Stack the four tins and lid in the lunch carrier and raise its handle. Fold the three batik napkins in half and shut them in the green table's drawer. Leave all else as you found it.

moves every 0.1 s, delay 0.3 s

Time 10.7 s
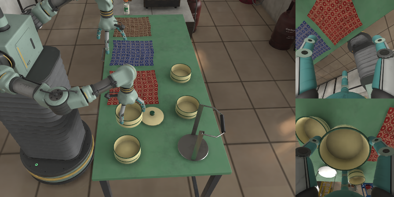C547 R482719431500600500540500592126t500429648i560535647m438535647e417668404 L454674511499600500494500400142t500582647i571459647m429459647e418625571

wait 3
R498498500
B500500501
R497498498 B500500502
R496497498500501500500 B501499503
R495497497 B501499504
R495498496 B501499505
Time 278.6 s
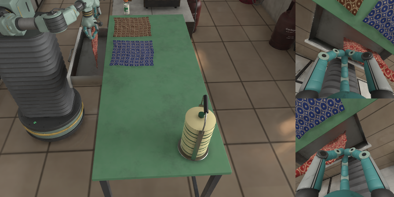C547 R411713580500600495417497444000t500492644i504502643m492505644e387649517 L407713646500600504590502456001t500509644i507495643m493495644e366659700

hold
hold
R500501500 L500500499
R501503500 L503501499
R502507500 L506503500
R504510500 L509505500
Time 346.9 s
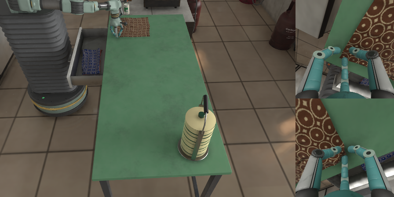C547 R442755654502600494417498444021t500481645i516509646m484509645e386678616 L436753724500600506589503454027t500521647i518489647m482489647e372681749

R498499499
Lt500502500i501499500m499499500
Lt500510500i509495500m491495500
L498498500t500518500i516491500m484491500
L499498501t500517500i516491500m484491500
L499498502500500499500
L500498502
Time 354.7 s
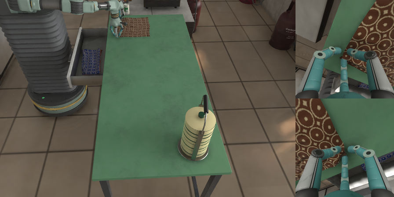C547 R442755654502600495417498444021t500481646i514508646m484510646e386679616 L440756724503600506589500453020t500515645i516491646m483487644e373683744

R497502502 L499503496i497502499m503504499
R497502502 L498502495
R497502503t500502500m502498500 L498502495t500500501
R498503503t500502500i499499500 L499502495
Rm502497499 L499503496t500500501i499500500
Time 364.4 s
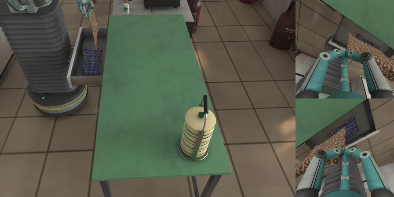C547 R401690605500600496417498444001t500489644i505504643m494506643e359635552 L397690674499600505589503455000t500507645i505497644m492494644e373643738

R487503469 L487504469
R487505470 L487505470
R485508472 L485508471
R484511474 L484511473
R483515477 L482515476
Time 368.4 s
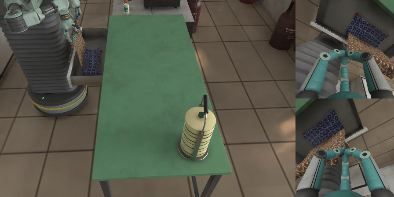C547 R376718578501600496417498444001t500489644i505504643m494505643e332655526 L371716648499600505589503455000t500507645i505497644m492494644e379664714

R503511502 L510507502
R509510502 L511506502
R511509502 L511506502
R513507502 L511506502
R513507502 L511506502i491505495
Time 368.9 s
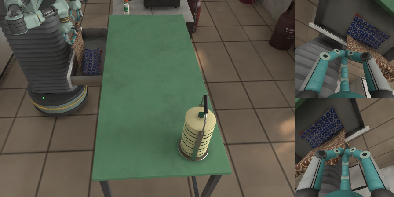C547 R376723579501600496417498444001t500489644i505504643m494505643e333657526 L375719648499600505589503455000t500507645i505497644m492494644e379666715

R514506502 L511506502
R514507502 L511505501
R513507502 L511505501m508505496
R513507502 L511505501
R513506502 L511506502
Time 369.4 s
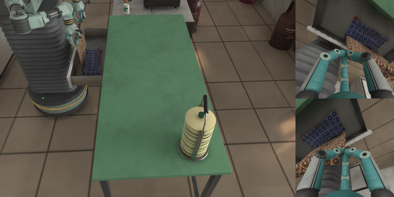C547 R382726579500600496417498444001t500489644i505504643m494505643e337658528 L379722648499600505589503455000t500507645i505497644m491494644e379667716

R513506501 L511506502t500493496
R514506502 L512506502
R514507502 L511506501m508505495
R513507502 L511506501
R512506501 L510505502
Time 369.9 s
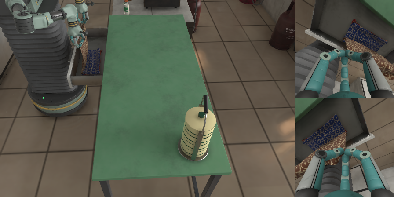C547 R388730580500600496417498444001t500489644i505504643m494505643e341658530 L385725649499600505589503455000t500507645i505498644m491494644e379668716

R510504501 L508504502
R507503501 L506503502
hold
R501500501
hold
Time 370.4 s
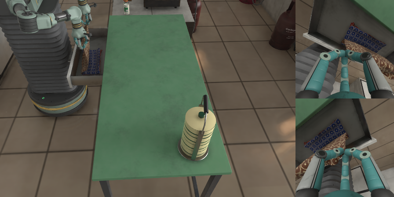C547 R392733580500600496417498444001t500489644i505504643m494505643e345659532 L389727649499600505589503455000t500507645i505498644m491494644e379669716

hold
hold
hold
hold
R501499501 L501500500
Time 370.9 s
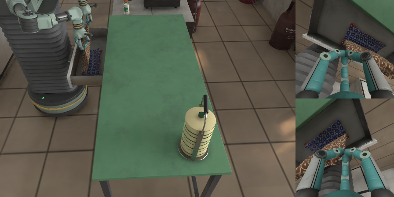C547 R393733580501600496417498444001t500489644i505504643m494505643e345659532 L389727649499600505589503455000t500507645i505498644m491494644e379669716

R503501501 L503501500
R507503501 L506504500
R509506501 L509506501
R512507501 L511508501
R513509501 L513509501
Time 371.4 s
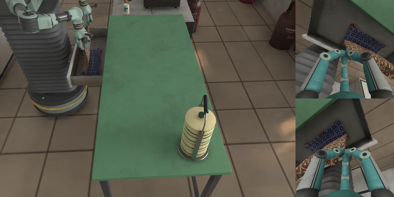C547 R394734580501600496417498444001t500489644i505504643m494505643e346660533 L390728649499600505589503455000t500507645i505498644m491494644e379670716

R513509501 L513509501
R513509501 L513510501
R512510501 L512510501
R512511501 L511511501e499511495
R511511501 L511511501
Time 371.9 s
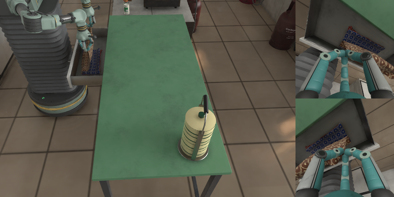C547 R400737580500600496417498444001t500489644i505504643m494505643e350661535 L395732649499600505589503455000t500507645i505498644m491494644e379672715

R511512501 L511512501
R510512501 L510512501
R510512501 L510513501500500499500
R509513501 L509514501
R509513501 L509514502
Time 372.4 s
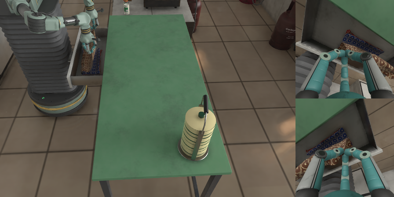C547 R405743580500600496417498444001t500489644i505504643m494505643e353663538 L401738649499600505589503455000t500507645i505498644m491494644e379675713

R509513501 L508514502
R509513502 L508514502
R509513502 L508514501
R509514502 L508514501
R509513501 L508514502
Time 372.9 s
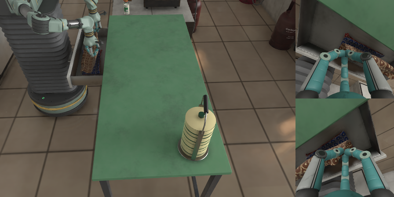C547 R409749580500600496417498444001t500489644i505504643m494505643e357666541 L405744649500600505589503455000t500507645i505498644m491494644e378679712

R509513501 L507514502
R508512501 L507513502
R508512501e510505510 L507512501
R506510502e510505510 L506510501
R505507501 L504507501
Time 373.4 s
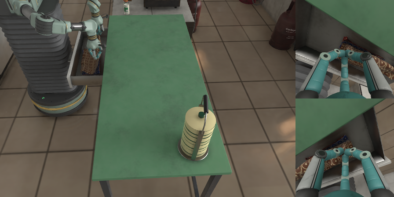C547 R413755581500600496417498444001t500489644i505504643m494505643e360670544 L408750650500600505589503455000t500507645i505498644m491494644e378682710

L502504501
hold
hold
hold
R497499501 L497499501
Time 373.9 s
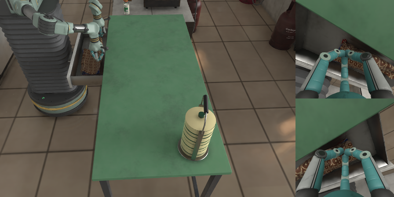C547 R415758581500600496417498444001t500489644i505504643m494505643e362671546 L410753650500600505589502455000t500507645i505498644m491494644e377684709

R496500501 L495500501
R494501500499500501500 L492502500499500501500
R492501499 L490503500
R490502499 L488504499499499502500
R488503499500500502500 L486505499
R486504499 L484505499500499502500
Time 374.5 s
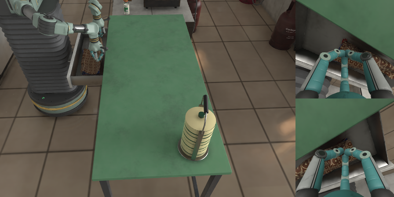C547 R414759581500600496417497444001t500489644i505504643m494505643e361671545 L409754649499600504589503455000t500507645i505498644m491494644e377685709

R486505499500500502500 L483506499
R486505499500501502500 L483506499500500502500
R486505499 L483507499
R485505499500500502500 L483507499500500502500
R485505499499500502500 L484507499500500502500
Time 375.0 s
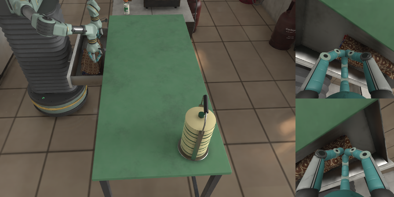C547 R409761580497600496417495445001t500489644i505504643m494505643e360672544 L402757648497600504590505456000t500507645i505498644m491494644e377688710

R486505499499500502500 L484507499
R487505499499500502500 L484508499499500502500
R487505499500500502500 L484509499499500502500
R487506499500500502500 L485509499499500503500
R487506499500500503500 L486509499500500503500
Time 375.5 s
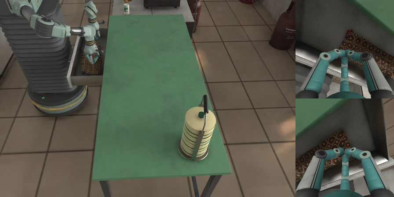C547 R403764579495600495417493445001t500489644i505504643m494505643e358673542 L396760648494600504590507456000t500507645i505498644m491494644e376691711

R487507500500500503500 L485509499500500504500
R488507500500500504500 L485510499500500505500
R488508500499500504500 L486510500499499505500
R489508500499500504500 L487511500499499505500e495514497
R489508500499500504500 L487511500499500505500e495515497
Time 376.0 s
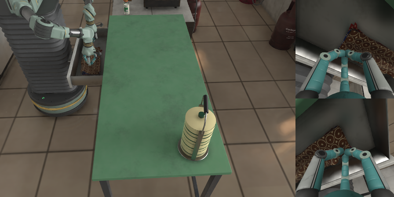C547 R399767578491599495417490445001t500489644i505504643m494505643e357674541 L391764647490599504589511456000t500507645i505498644m491494644e375694711

R489508500500501504500 L487511500500500505500
R488509500500501504500 L487511500500500505500
R488509500500501504500 L487512500500500505500
R489509500500500504500 L487512500499500505500
R490509500500500504500 L487512500499500505500
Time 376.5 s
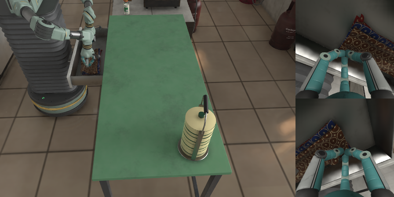C547 R395771578485599494418485445001t500489644i505504643m494505643e357676542 L386769646482598503588517457000t500507645i505498644m491494644e373699711

R491509500500500504500 L488512500499500505500
R491510500 L490512501500500505500
R492510501499500502500 L490513500500500504500
R493510501 L491512500
R494508501499500501500 L493511500500500502500
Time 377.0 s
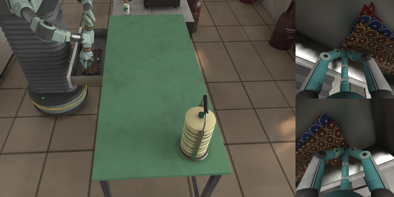C547 R390775578479598494419480446001t500489644i505504643m494505643e358679543 L381775646475597502587524456000t500507645i505498644m491494644e371704710

R495506500500500501500 L495508501
R497504501 L496506501
hold
R499500501
hold
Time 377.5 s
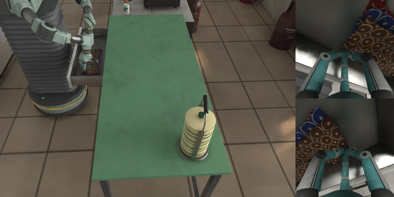C547 R389779578478597494419478446001t500489644i505504643m494505643e358681543 L379779646472596502586526457000t500507645i505498644m491494644e370707709

hold
R500497501 L501497501
R501495501500500499500 L503495501500500499500
R504493501500500498500 L506492502500500497500
R506490501500500497500 L508489502500500496500
R508489501500500496500 L510487502500500495500
R509488501500500496500 L512486502500500495500
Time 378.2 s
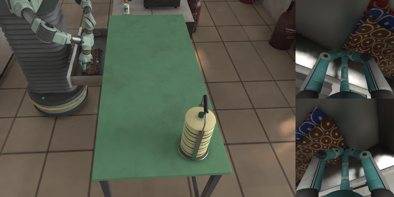C547 R389779578478597494419479446001t500489644i505504643m494505643e358681543 L379779646473596502586526457000t500507645i505498644m491494644e370706709

R509488501500499496500 L513486502500500495500
R509488501500499496500 L513486503500500495500
R509488501500499496500 L512486502500500495500
R509487501501500496500 L512485502500500495500
R509488501501500496500 L513485502500500495500
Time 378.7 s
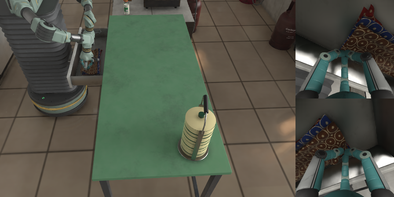C547 R393775578483598494418483445001t500489644i505504643m494505643e357679542 L384774647479598503588520457000t500507645i505498644m491494644e372702710

R509488501501500495500 L513486503501500495500
R510489502500500495500 L513486503501500495500
R510489502500500496500 L513487502501500495500
R511489502500500496500 L513487502500500496500
R511489502500500497500 L514488502500500496500
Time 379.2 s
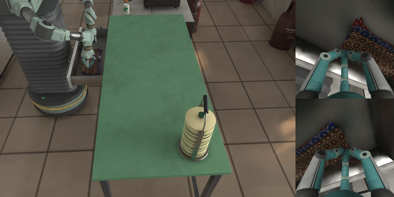C547 R397771578489599495418488445001t500489644i505504643m494505643e357677541 L390769647486599503589514457000t500507645i505498644m491494644e374698710

R511490501500500497500 L515488502
R511490501500500497500 L515488502500500497500
R511491501500500497500 L515488502500500497500
R511490502500499496500 L515488502500500497500
R511491502500499496500 L515489502500501497500
